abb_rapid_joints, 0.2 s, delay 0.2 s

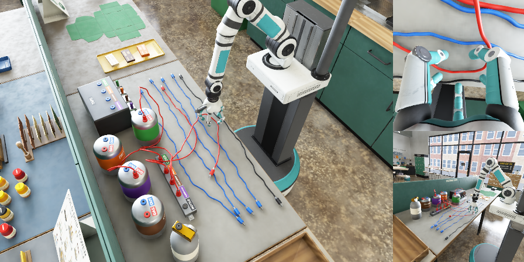R joints 5 37 133 1 10 131, 413 -27 31, 0 0 -100, -72 -69 0, 84, tips 0 -45 147, 44 -14 146, 34 47 145, -27 37 146, -44 -14 146. Torso joints 747. Base. Camera 1008 910 1285, -30 -56 -78, -88 47 0
MoveAbsJ [4.6,36.7,133.2,0.7,9.9,131.1], vmax, fine, tool0;
g_MoveTo 83.8;
Set_thumb [0.0,-45.3,146.6];
Set_index [43.6,-14.2,146.5];
Set_middle [34.1,47.4,145.2];
Set_ring [-27.1,37.3,146.3];
Set_little [-43.7,-14.3,146.4];
Set_torso [747.4];
Set_base [0.0,0.0,0.0];

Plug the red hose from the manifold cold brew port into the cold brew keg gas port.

MoveAbsJ [-1.4,26.8,134.6,1.0,16.1,137.3], vmax, fine, tool0;
g_MoveTo 74.8;
Set_thumb [0.0,-45.3,146.2];
Set_index [43.1,-14.4,146.7];
Set_middle [26.7,37.6,146.7];
Set_ring [-26.8,36.4,146.2];
Set_little [-43.1,-14.3,146.4];
